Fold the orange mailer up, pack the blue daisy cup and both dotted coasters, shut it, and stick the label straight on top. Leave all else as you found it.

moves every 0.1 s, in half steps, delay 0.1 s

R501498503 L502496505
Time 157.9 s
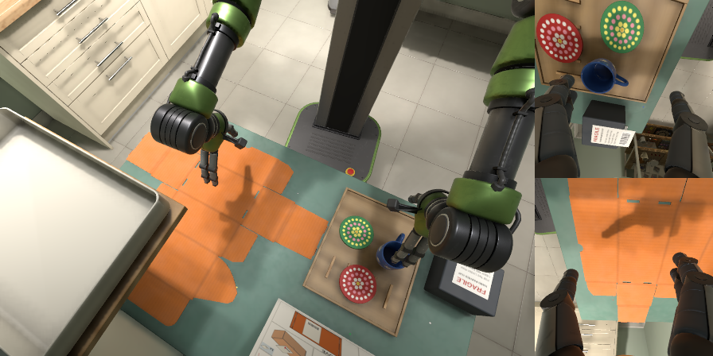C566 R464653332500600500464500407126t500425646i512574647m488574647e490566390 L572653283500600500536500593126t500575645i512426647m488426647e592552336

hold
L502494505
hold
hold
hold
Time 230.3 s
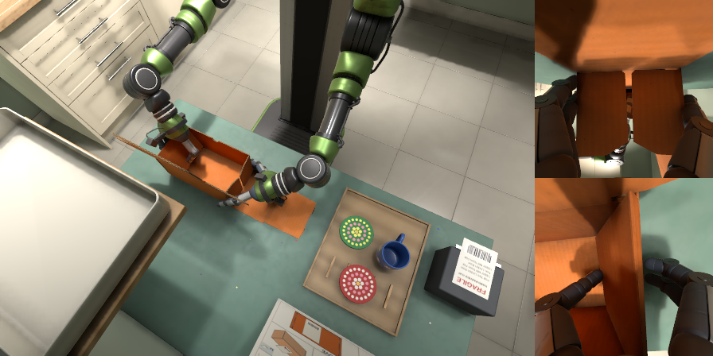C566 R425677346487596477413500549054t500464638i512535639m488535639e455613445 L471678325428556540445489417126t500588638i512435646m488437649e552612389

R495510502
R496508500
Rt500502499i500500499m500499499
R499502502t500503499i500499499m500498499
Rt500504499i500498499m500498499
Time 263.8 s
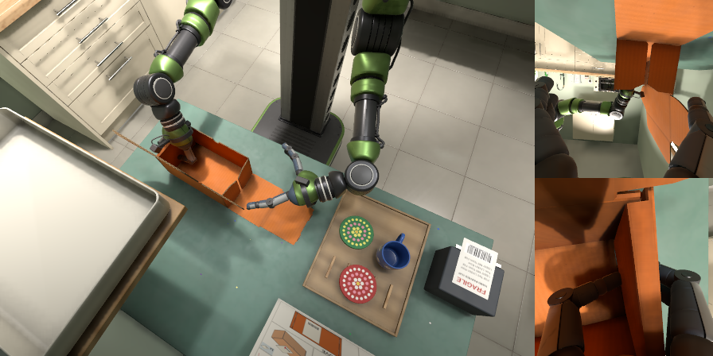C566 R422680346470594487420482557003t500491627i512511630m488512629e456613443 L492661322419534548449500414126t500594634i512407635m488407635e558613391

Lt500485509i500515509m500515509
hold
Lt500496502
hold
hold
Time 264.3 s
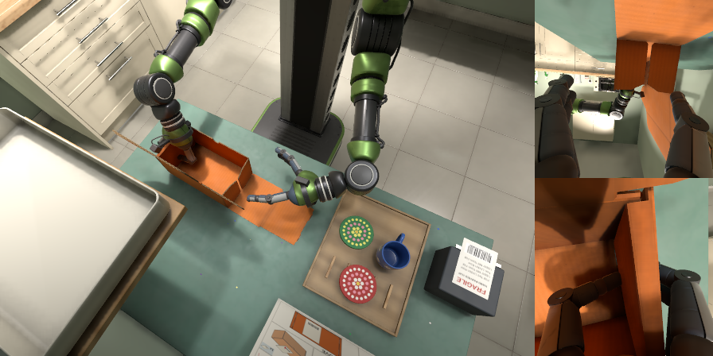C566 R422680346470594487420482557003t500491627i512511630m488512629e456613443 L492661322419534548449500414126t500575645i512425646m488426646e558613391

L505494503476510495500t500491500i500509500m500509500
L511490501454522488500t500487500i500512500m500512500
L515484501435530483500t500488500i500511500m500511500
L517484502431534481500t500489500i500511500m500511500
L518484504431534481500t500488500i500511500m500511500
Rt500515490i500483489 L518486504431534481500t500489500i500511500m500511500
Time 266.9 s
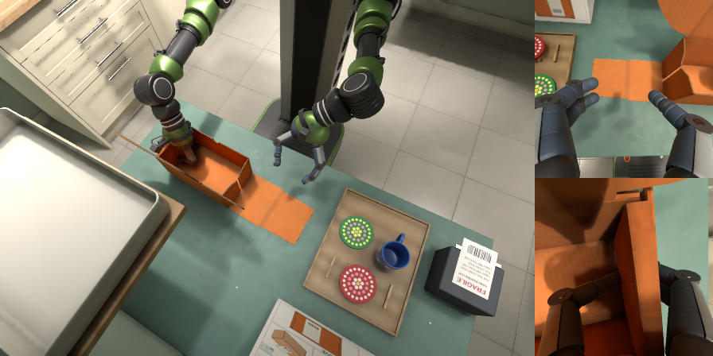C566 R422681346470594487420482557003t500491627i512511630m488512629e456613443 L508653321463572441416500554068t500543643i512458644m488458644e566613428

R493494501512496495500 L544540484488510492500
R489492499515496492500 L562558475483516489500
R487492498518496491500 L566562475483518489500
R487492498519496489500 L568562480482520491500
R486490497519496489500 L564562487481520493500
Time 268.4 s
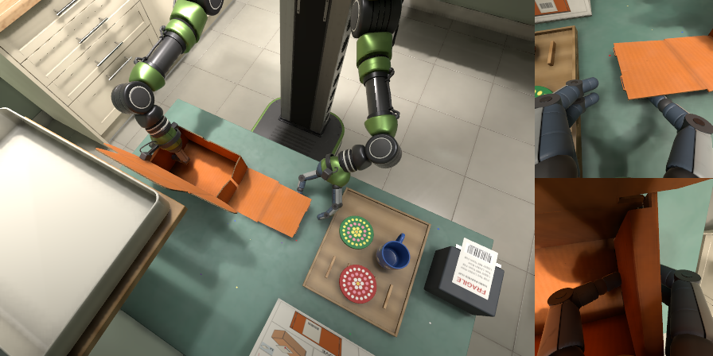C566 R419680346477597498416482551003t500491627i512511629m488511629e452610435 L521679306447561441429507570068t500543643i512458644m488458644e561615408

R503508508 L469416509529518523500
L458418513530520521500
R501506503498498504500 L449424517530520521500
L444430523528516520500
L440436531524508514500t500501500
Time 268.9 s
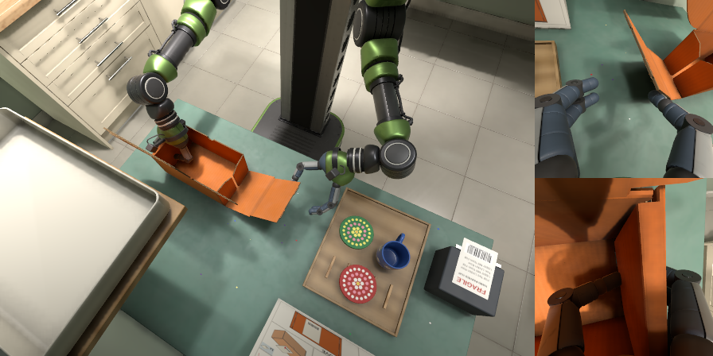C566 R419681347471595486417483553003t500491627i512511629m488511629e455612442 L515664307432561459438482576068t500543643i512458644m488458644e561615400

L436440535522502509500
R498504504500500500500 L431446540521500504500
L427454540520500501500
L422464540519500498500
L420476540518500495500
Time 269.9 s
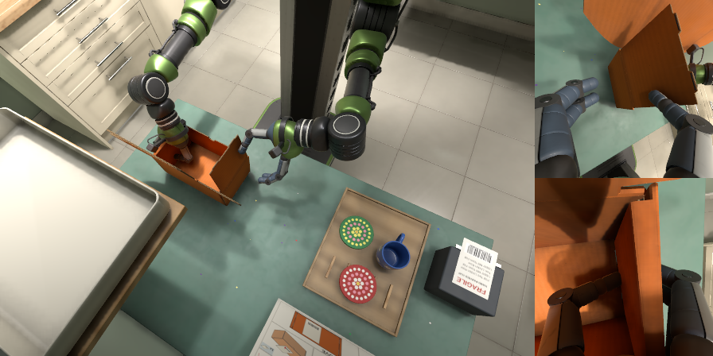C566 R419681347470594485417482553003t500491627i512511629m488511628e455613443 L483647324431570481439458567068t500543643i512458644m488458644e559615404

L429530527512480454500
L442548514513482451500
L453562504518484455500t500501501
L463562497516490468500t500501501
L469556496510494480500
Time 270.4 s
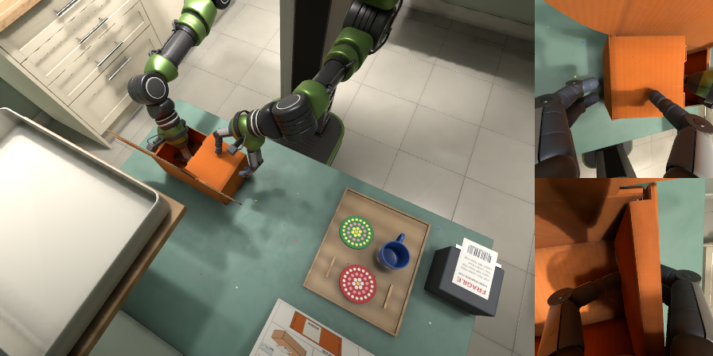C566 R419681347470594485417482553003t500491627i512511629m488511628e455613443 L469655329458589483421474556068t500543643i512458644m488458644e555614400

L472546497501496485500
L479540498495494482500
L485530499488492470500
L490520502485488463500
L495508502486492471500
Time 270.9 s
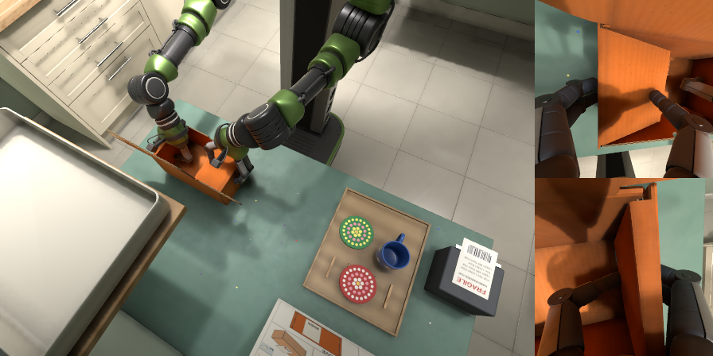C566 R419681347470594485417482553003t500491627i512511629m488511628e455613443 L463666328474595483415486551069t500544643i512458644m488458644e549613395

Lt500499500
Lt500499499
hold
hold
L502504496t500499500i500505493m500505493
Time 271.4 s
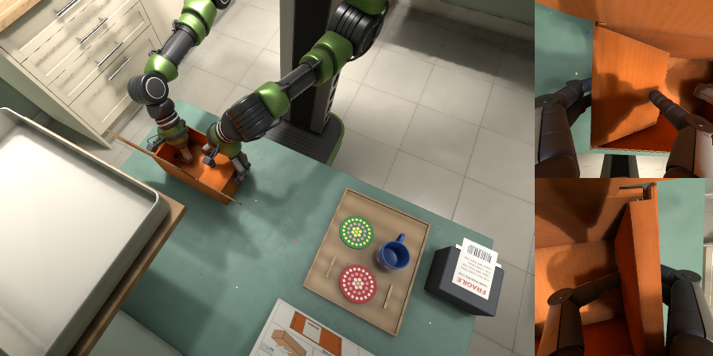C566 R419681347470594485417482553003t500491627i512511629m488511628e455613443 L463667328487596476413500549069t500544643i512458644m488458644e546613395

L501506494
L503508490500502500500i500502498m500501500
Rt500514491i500482488 L502508492t500492499i500501503m500501503
L504510493m500502503
L505512494t500492497i500503500m500504499
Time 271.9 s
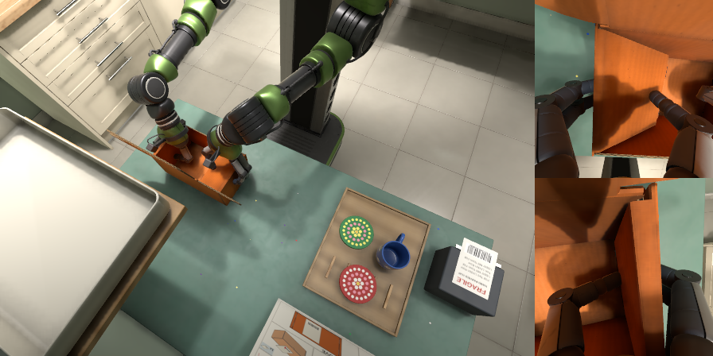C566 R419681347471594485417482553003t500491627i512511629m488511628e455613443 L463668327487596476413500549066t500543642i512461640m488460641e546612394

L505510494i500503499
L504510496
L504510496t500498499
L506512496i500501499
L507512495m500501499
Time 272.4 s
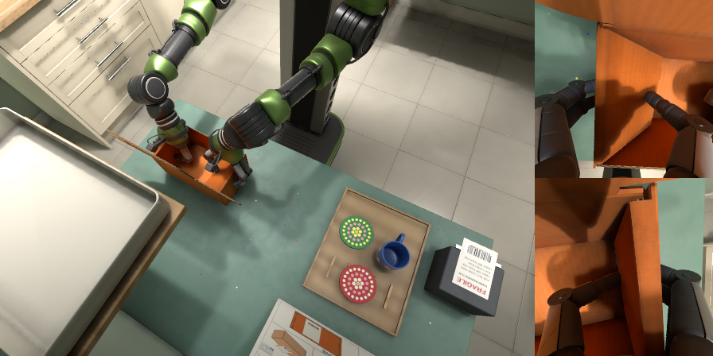C566 R419681347470594485417482553003t500491627i512511629m488511628e455613443 L464670326487596476413500549056t500537640i512464641m488464640e546612393

L504512496
L504512496t500499499
L504512496
L504514496i500500499
L504510497m500500499
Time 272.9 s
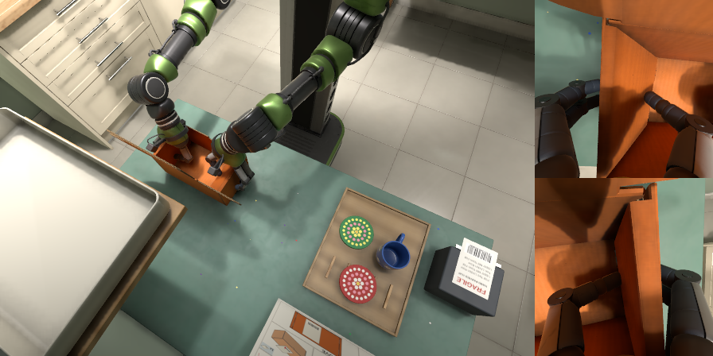C566 R419681347471594485417482553003t500491627i512511629m488511628e455613443 L465673324487596476413500549053t500536639i512465640m488465640e546612393

L503506499
Lt500499499i500500499
R502498501 L502498501
L499498502
Li500501499m500500499
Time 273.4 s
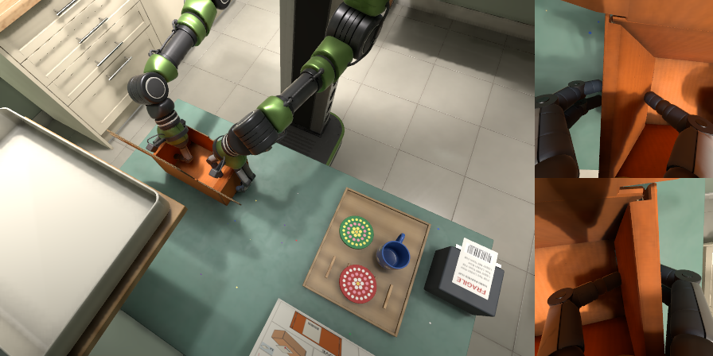C566 R419681347471594485417482553003t500491627i512511629m488511629e455613443 L465674324487596476413500549053t500536638i512465638m488466639e546612392

hold
L502498501t500499499m500501499
hold
R501500503 L503502499t500498499
R501504503 L505506498
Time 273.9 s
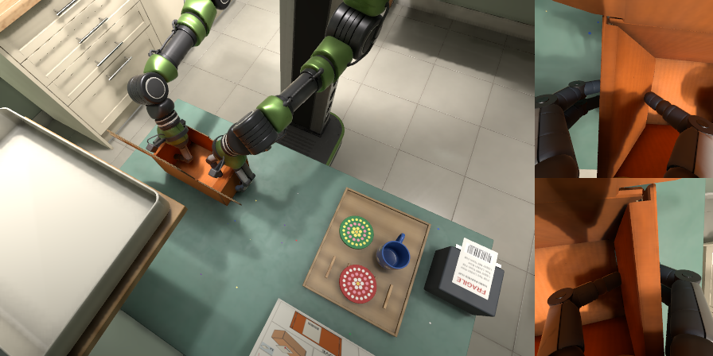C566 R419681347471594486417482553003t500491627i512511629m488511629e455613443 L465674324487596476413500549052t500535637i512466638m488466638e546612392

R500506504 L507512495t500498499i500500499m500500499
L507514495
L507514495m500500499
L505512494t500499499i500500499m500501499
L506512496
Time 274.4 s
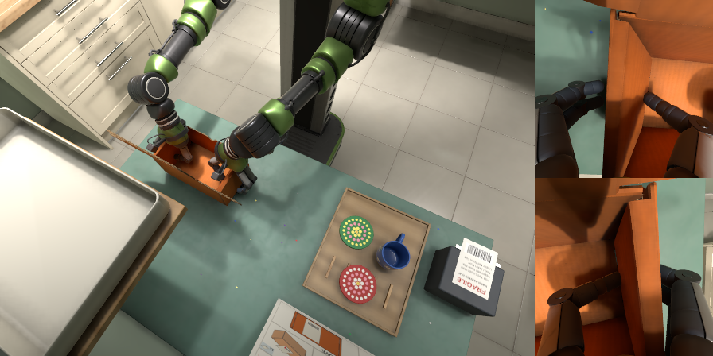C566 R419681347470594485417482553003t500491627i512511629m488511628e455613443 L466677323487596476413500549050t500534636i512467637m488467636e545612392

L504512496i500501499
L506510496t500499499m500501499
L504506497t500498499i500502499
Lt500497499m500502499
Lt500496499i500502499m500502499
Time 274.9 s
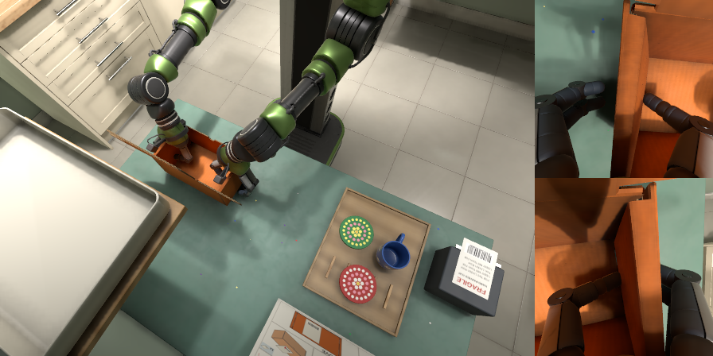C566 R419681347470594485417482553003t500491627i512511629m488511628e455613443 L467679322487596476413500549048t500533634i512468635m488468635e545612391

Lt500496498i500502499m500502499
Lt500496498i500503499m500502499
Lt500496498i500503499m500502499
Lt500496497i500503498m500503498
Lt500496497
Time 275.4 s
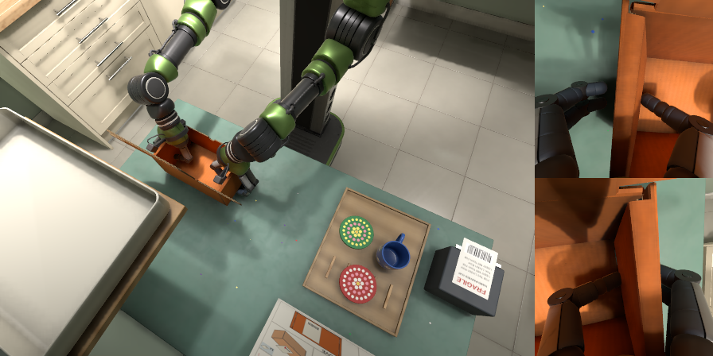C566 R419681347471594485417482553003t500491627i512511629m488511628e455613443 L467679322487596476413500549041t500529632i512472634m488471633e545612391

Lt500495497i500502498m500503498
Lt500487493i500511495m500511495
Lt500486493i500511495m500511495
Lt500488494i500509496m500509496
R500506504 Lt500489495i500506498m500506498
Lt500489495i500505499m500505499
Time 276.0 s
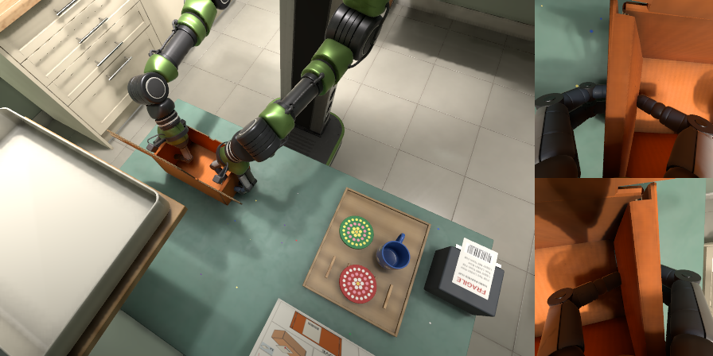C566 R419681347471594485417482553003t500491627i512511629m488511628e455613443 L467679322487596476413501549023t500522628i512482628m488482628e545612391

Lt500488495i500505499m500505499
Lt500488494i500506498m500506498
Lt500488494i500507498m500506498
Lt500488494i500507498m500507498
Lt500489495i500507498m500507498
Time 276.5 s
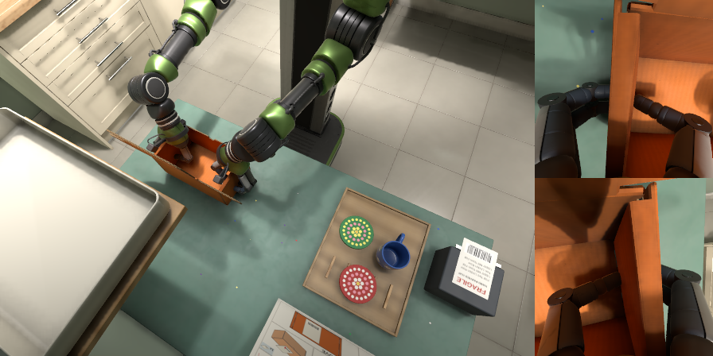C566 R419681347471594485417482553003t500491627i512511629m488511628e455613443 L467679322487596476413501549016t500518627i512485628m488485628e545612391

Lt500489494i500508497m500508497
Lt500489495i500509497m500509497
Lt500489494i500510496m500509496
Lt500490495m500510496
Rt500514492i500482487m500491496 Lt500491495i500510496m500510496
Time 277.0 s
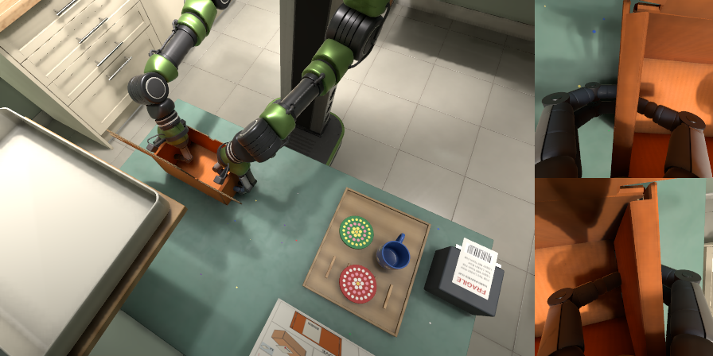C566 R419681347471594485417482553003t500491627i512511629m488511628e455613443 L467679321487596476413501549007t500512626i512487628m488487628e545612391

Li500510495
Lt500490495i500512494m500512494
Li500513494m500513494
Lt500489494
Lt500488493i500514493m500514493
Lt500488492i500514492m500514492
Li500513492m500513492
L499504502t500491495i500510494m500510494
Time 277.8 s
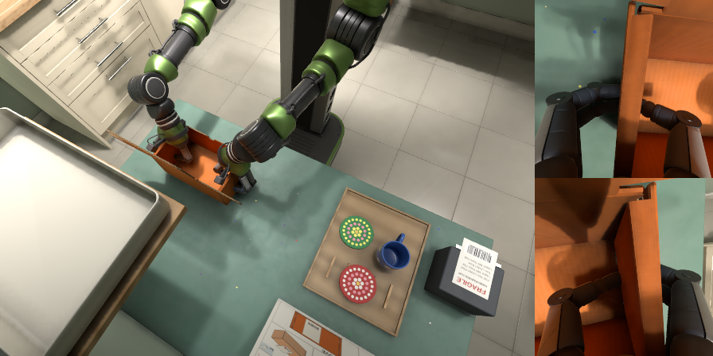C566 R419681347471594485417482553003t500491627i512511629m488511629e455613443 L467679321487596476413501549004t500510627i512489629m488489629e545612391

L502510501497500496500t500495498i500508496m500508496
L502516501t500497500i500506497m500506497
L502524501t500499500i500505498m500505498
L502530501t500500501i500503499m500503499
L501536503t500500501
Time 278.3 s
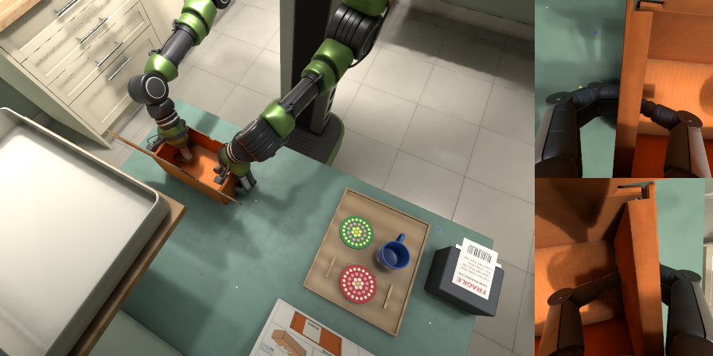C566 R419681347470594485417482553003t500491627i512511629m488511629e455612442 L468680321488596474413503549005t500511628i512490628m488490628e545612391

L503536504t500498499i500501501m500501501
L503534504
Lt500498499m500501501
Li500501500
Lm500501500
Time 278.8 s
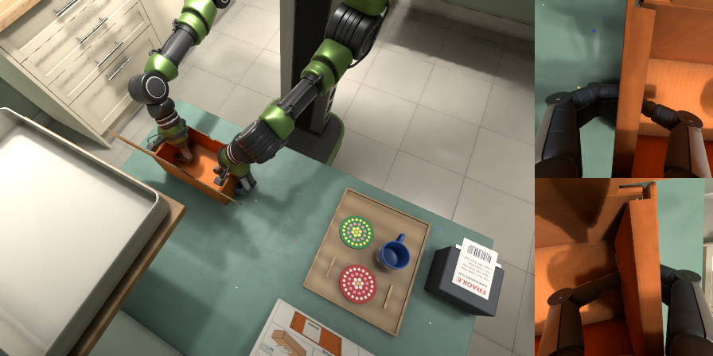C566 R419681347470594485417482553003t500491627i512511629m488511629e455612442 L467680321489596475413502549006t500512628i512489630m488489630e544611390

hold
Lt500499500
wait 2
Rt500510495i500487492m500494498 L503520504i500501500m500501500
Rt500502499i500496499m500498500 L503510504t500500499i500501500
Rt500499500i500501500m500501500 L504500502496498498500t500501500i500499500m500499500
Rt500498500i500502500m500502500 L502492501494498495500t500502500i500497500m500497500
R501498503t500496500i500503500m500503500 L498488499491496491500t500503500i500496500m500496500
R501486503t500493501i500504500m500505500 L496486498489494486500t500506500i500494500m500494500
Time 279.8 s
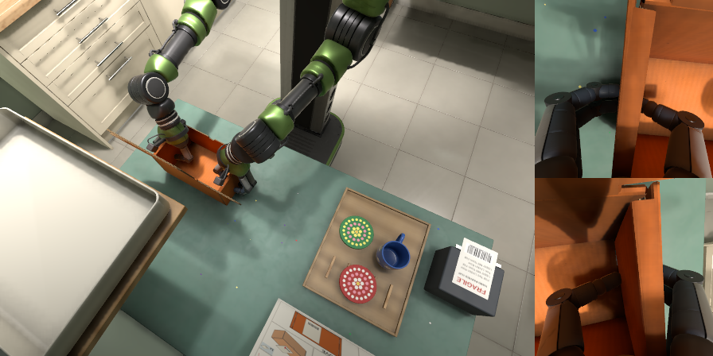C566 R419681347471594485417482553007t500489627i512513630m488513629e455613443 L468680321490596475413504549009t500514629i512488630m488487630e545612391

R501476503t500489501i500508500m500509501 L495486497488494483500t500507500i500493500m500494500
R501474503t500492501i500506500 L496488498489494481500t500506501m500495501
R501482503i500504501m500503501 L498492499491496487500i500497501
Rt500499501 L500496500
Lm500499500
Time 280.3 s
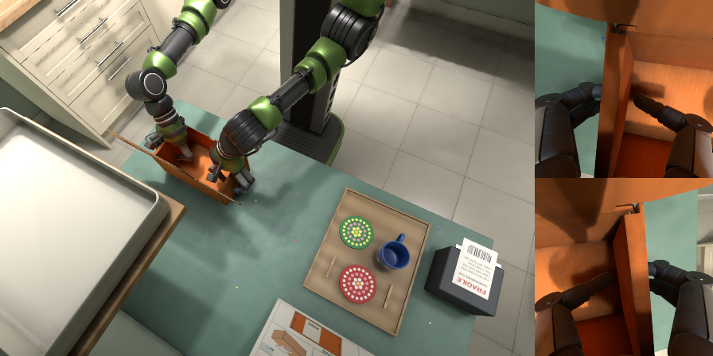C566 R419678347470594485417482553025t500478629i512520630m488522630e456613443 L467678320502595468412517545024t500521629i512480630m488480630e542611391

hold
hold
hold
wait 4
R502488501t500491500i500508500m500508500 L501480503t500508500i500492500m500492500
R502478501t500490500i500510500m500510500 L503458504t500517507i500483507m500483507
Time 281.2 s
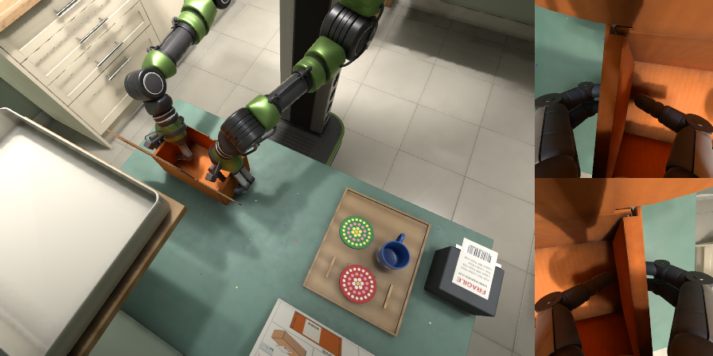C566 R419677347470594486417482553026t500478629i512521631m488521630e456613443 L467677320503594467412518544026t500522629i512479631m488479631e542611391

R504468502 L505426512t500522516i500477516m500477516
R503464504m500504500 L513406520t500524514i500474514m500474514
R505456507 L516392526i500483507m500483507
R507448513 L522390527502498501500t500513502i500489502m500489502
R510444516 L546406516503494508500
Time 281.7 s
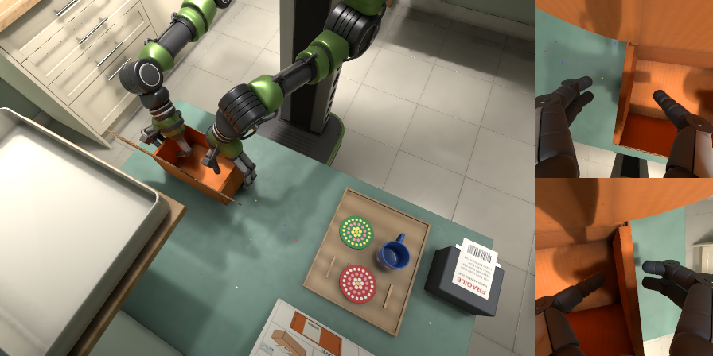C566 R419670348471594485417482553045t500468629i512531631m488530630e456613444 L469660323503594467412518544087t500552645i512448646m488448646e545612394

R510442516 L576426500503490517500t500504500
R511440514 L609450487503484526500
R513440515 L625464477503480530500
R513440515 L630484464504476524500
R509442518499500502500 L625502450505474513500
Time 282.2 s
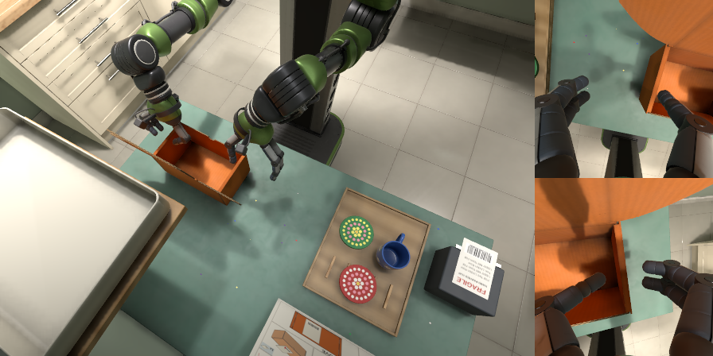C566 R422658351470594485417482553045t500468629i512531631m488530630e457614447 L487647321491595469407503536096t500557645i512444647m488444647e555614401

R496456527490498502500 L621516442506472505500
R482472536480496504500 L620520439508472502500
R470486547470496505500 L620522439508470502500
R464490554468496506500 L620520439506470501500
R463494557465494507500 L620520439506470501500
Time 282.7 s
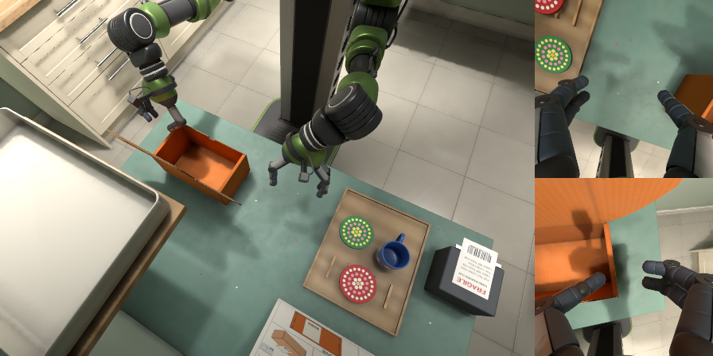C566 R419650357469591474416486553045t500468629i512531631m488530630e460615454 L513650308492596472401496516096t500557645i512444647m488444647e559615403

R461494556465494507500 L621520437506472501500
R462496555462494508500 L621522437508472502500
R460496554462494508500 L621522437508470502500
R462498555464494509500 L620520439509470500500
R463496551467496508500 L613518442507472499500
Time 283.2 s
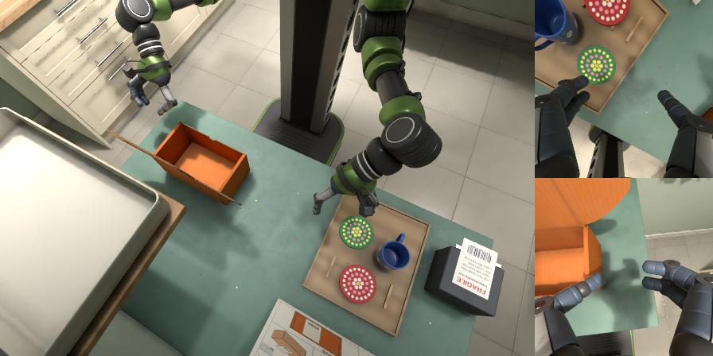C566 R411649368466579449414496551045t500468629i512531631m488530630e470615470 L539655294495597477400494494096t500557645i512444647m488444647e561614395

R475496537477498506500 L580512460504480500500
L543506481
hold
R498500504
hold
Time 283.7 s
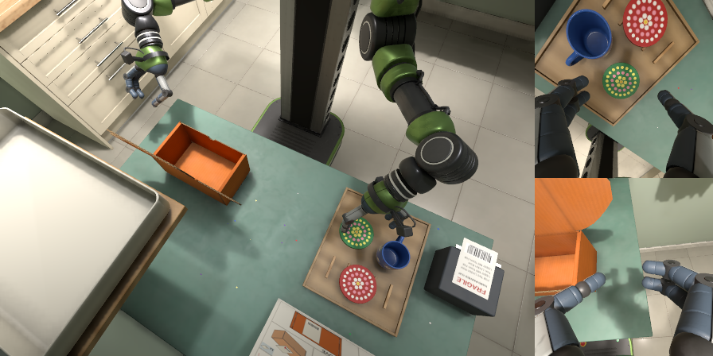C566 R407648374464570439413499550045t500468629i512531631m488530630e477614473 L552657287497598479402494483096t500557645i512444647m488444647e563612388

hold
hold
L499498502
hold
L497498501
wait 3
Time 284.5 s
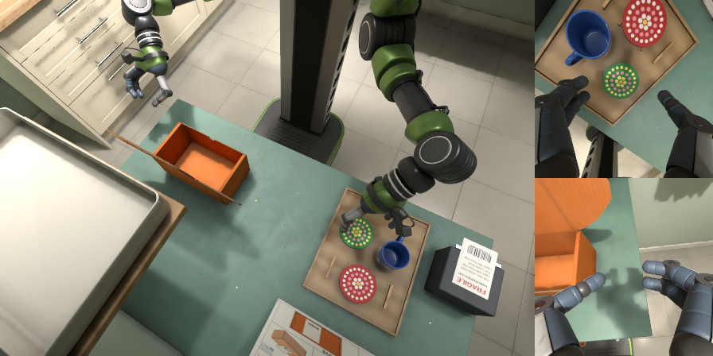C566 R407648374464571439414499550045t500468629i512531631m488530630e477614473 L551657287498598479402494483096t500557645i512444647m488444647e563612388

L502500505498490504500t500495500i500503500m500504500
L504502506496478509500t500487500i500511500m500512500
L504504509496468513500t500487498i500511500m500512499
L504504511495466515500t500488493i500511496m500512494
L504502511495466515500t500486485i500511489m500512487
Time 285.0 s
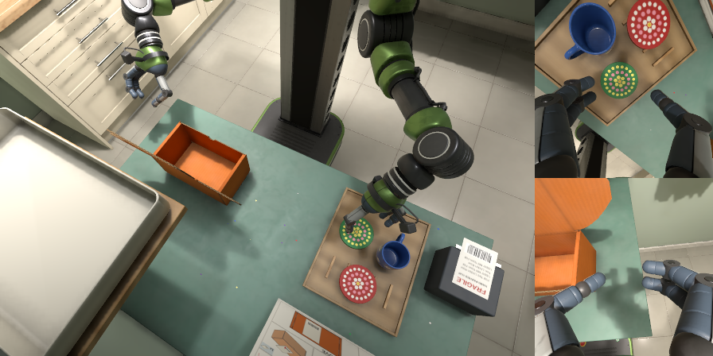C566 R407648374464571439414499550045t500468629i512531631m488530630e477614473 L552658288496597477405489471074t500545644i512454647m488455646e563613391

L504504511496466513500t500489487i500513485m500512486
L504504509494466513500t500498500i500502500m500501500
L504504509494466513500t500491497i500507498m500507498
L504506511493466514500t500499499i500501499m500500499
L504504511495466515500t500490494i500509495m500508495
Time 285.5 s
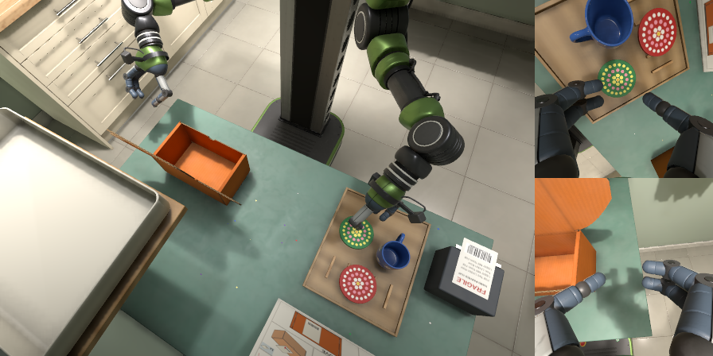C566 R407648374464571439414499550045t500468629i512531631m488530630e477614473 L553659289492596472417478448046t500531633i512467638m488468636e562614399

L504506511495466515500t500485492i500512494m500512495
L504504511495466515500t500479486i500518488m500517490
L504504511494466513500t500508500i500496497m500495498
L504504511494466513500t500516505
L504504511494466513500
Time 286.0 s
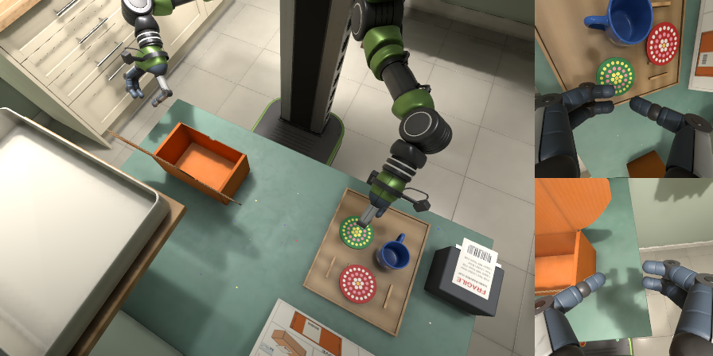C566 R407648374464571439414499550045t500468629i512531631m488530630e477614473 L553660291489593466436468431026t500521625i512478628m488477628e561615407

L504506511496466513500
L502502505495476511500
L501500503497488505500i500499500
hold
hold
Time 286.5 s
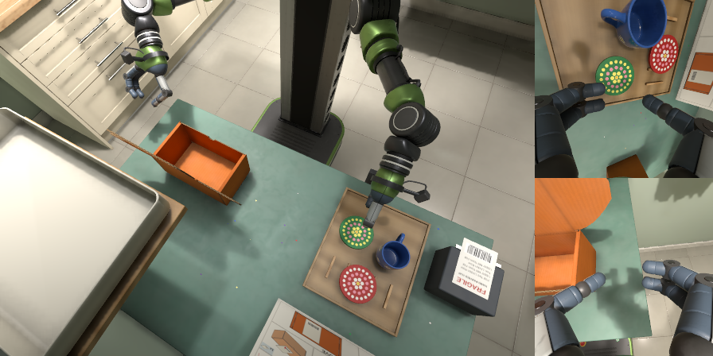C566 R407648374464571439414499550045t500468629i512531631m488530630e477614473 L554661292489592462452461421046t500532629i512470630m488469630e561615413

L501500503
Lt500500507
Lt500494507
L501498503t500497507
Lt500503507
Lt500508506
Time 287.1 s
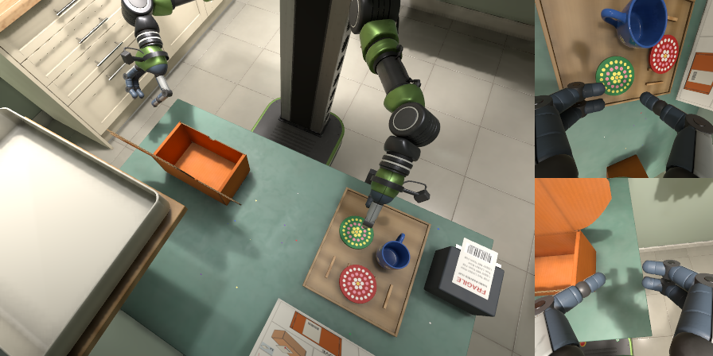C566 R407648374464571439414499550045t500468629i512531631m488530630e477614473 L554661292489592462452461421043t500529636i512469630m488469630e561615414

Lt500510505
Lt500512504
Lt500512504
Lt500512503
Lt500512502
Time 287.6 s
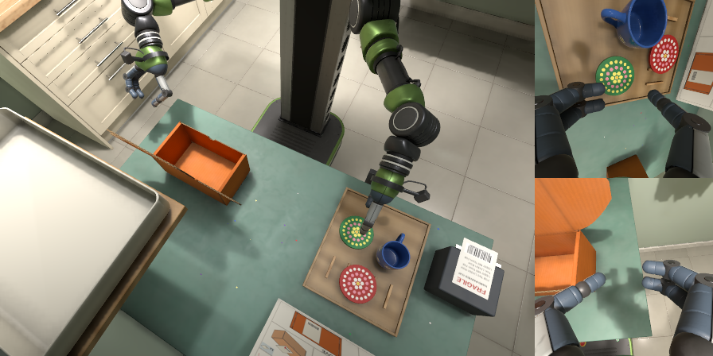C566 R407648374464571439414499550045t500468629i512531631m488530630e477614473 L554661292489592462452461421058t500544645i512469630m488469630e561615413

Lt500512501
Lt500512500
Lt500512500
Lt500511499
Lt500511498
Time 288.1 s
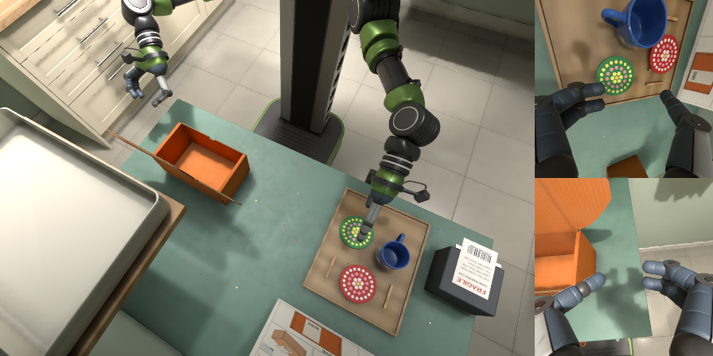C566 R407648374464571439414499550045t500468629i512531631m488530630e477614473 L554661292489592462452461421077t500563647i512469630m488469630e561615413

Lt500512497
hold
hold
hold
L501530503514500498500t500501500
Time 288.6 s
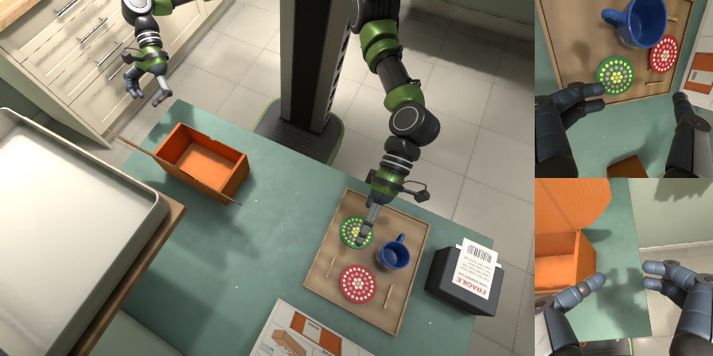C566 R407648374464571439414499550045t500468629i512531631m488530630e477614473 L554661292489592462452461421093t500579644i512469630m488469630e561615414

L503562504529500496500
L504586502540500495500
L503590504540500495500
L503574504529500496500
L503554504
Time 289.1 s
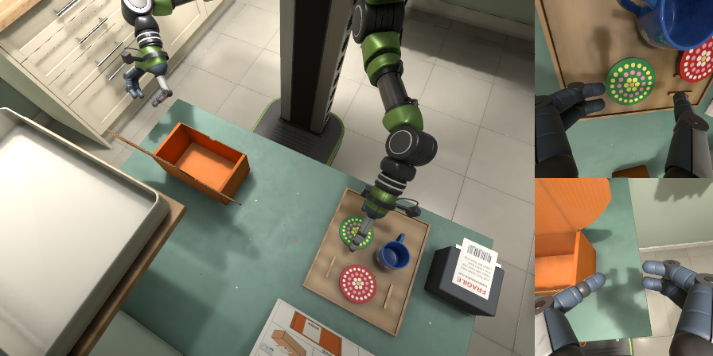C566 R407648374464571439414499550045t500468629i512531631m488530630e477614473 L554675293492598482451481415094t500580644i512469630m488469630e562615405

R501498503498500499500 L500540504505500498500
L501532503
L499522502
hold
hold
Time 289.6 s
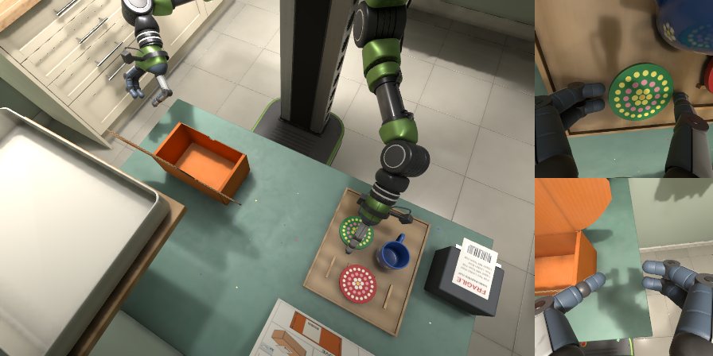C566 R407648374464570439414500550045t500468629i512531631m488530630e477614473 L554683293493599487451485414094t500580644i512469630m488469630e562615400

hold
Lt500487502m500500501
L501500503t500483502
hold
L501500503t500496501
Li500503500m500503500
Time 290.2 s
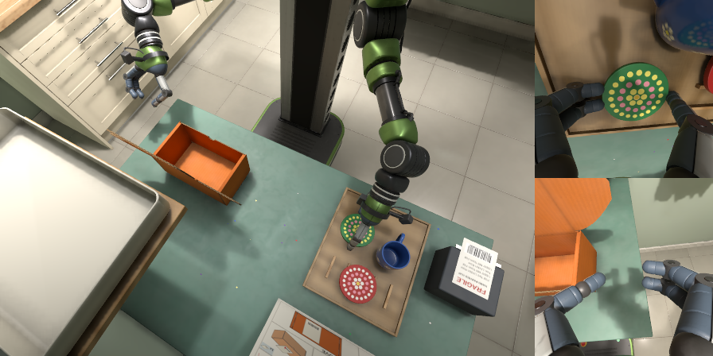C566 R407648374464570439414500550045t500468629i512531631m488530630e477614473 L554683293493599487451485414083t500568645i512468630m488468630e562615400

Lt500498502i500504499
Lt500496502i500505500m500504500
hold
hold
hold
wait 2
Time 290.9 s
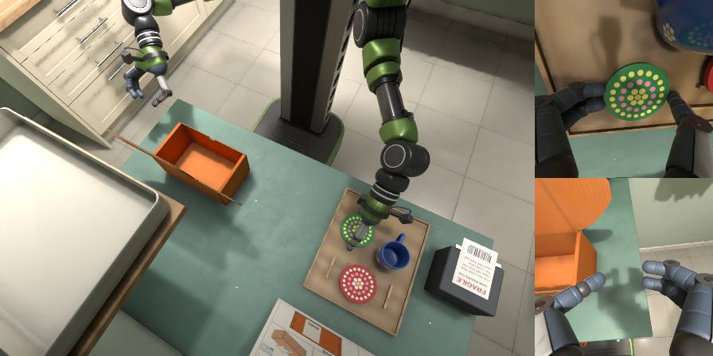C566 R407648374464570439414500550045t500468629i512531631m488530630e477614473 L554683293493599487451485414083t500570646i512470631m488470630e562615400

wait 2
L500496500506500496500
L500490500515500492500
L498484499521500488500
L500482500524500487500
L504484509521498488500
L513488520516498490500
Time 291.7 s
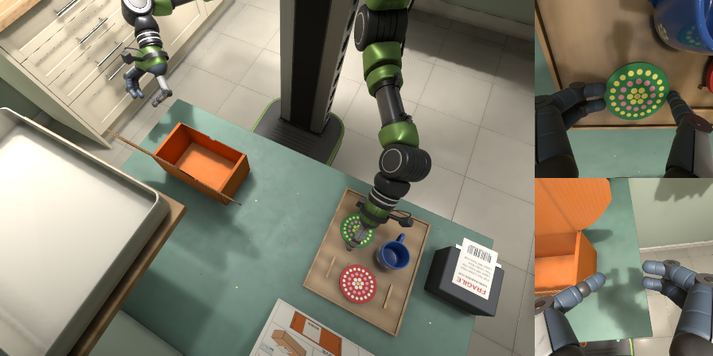C566 R407648374464570439414500550045t500468629i512531631m488530630e477614473 L554681293498600496450496413083t500570646i512471631m488470631e562614396

L521492535
L529496546505498498500
L532498552
L534498553500496500500
L534500553
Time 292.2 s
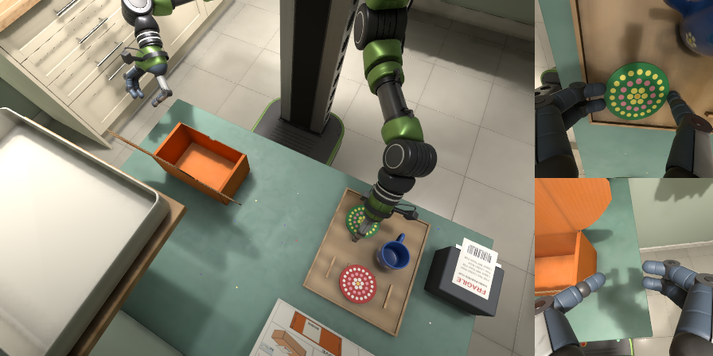C566 R407648374464570439414500550045t500468629i512531631m488530630e477614473 L559679300502600504452504413083t500570646i512471631m488470631e562614399

L532500552
L525504539494498504500
L516508526488498505500
hold
L504504506494500504500
